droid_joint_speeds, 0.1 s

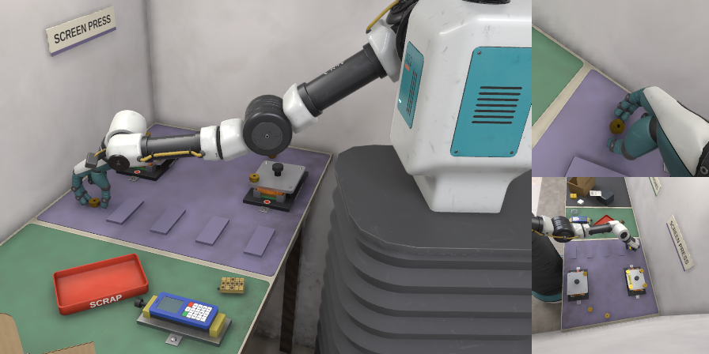R joints 47 3 35 -14 -47 27, 671 -307 16, 0 -1 -100, 92 -38 0, 36, tips 15 21 125, 24 73 126, 7 72 125, -9 40 66, -21 39 59. Torso joints 406. Base. Camera 308 723 687, -3 -86 -50, -100 1 4

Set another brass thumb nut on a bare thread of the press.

[0.00, 0.00, 0.00, 0.00, 0.00, 0.00, 0.70, 0.000, 0.067, 0.000, 0.000, -0.060, 0.000, 0.000, -0.046, 0.000, 0.000, 0.000, 0.000, 0.000, 0.000, 0.000, 0.000, 0.000, 0.000, 0.00]
